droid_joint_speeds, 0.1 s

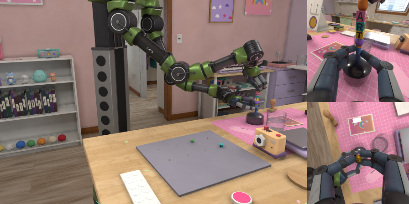R joints -4 44 70 49 -105 71, 750 -70 177, 39 23 -89, 51 -86 0, 8, tips 0 -13 130, 12 12 131, -12 12 131. L joints -15 21 65 86 -50 5, 741 -71 81, 90 -42 -14, -43 -90 0, 7, tips 0 13 145, 12 -11 146, -12 -10 146. Torso joints 551. Base. Camera 635 -1369 467, -31 91 -28, 95 32 -2

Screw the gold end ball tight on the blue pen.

[-0.27, -0.32, 0.59, -0.89, 0.95, 1.51, 0.96, 0.000, 0.015, -0.007, 0.000, -0.016, -0.008, 0.000, -0.021, -0.015, 0.00, 0.00, -0.01, 0.00, 0.00, -0.01, 1.00, 0.000, 0.000, 0.000, 0.000, 0.000, 0.000, 0.000, 0.000, 0.000, 0.000, 0.000, 0.000, 0.00]
